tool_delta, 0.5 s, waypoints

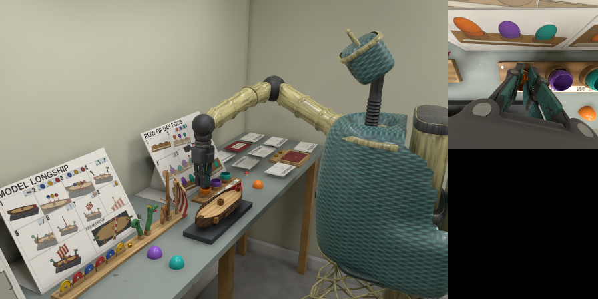R -69 689 1589, 0 100 0, 71 0 71, 12. Base. Camera 756, 1 33 94, 100 -2 0

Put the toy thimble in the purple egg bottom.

R500500496500500500504 B500500500
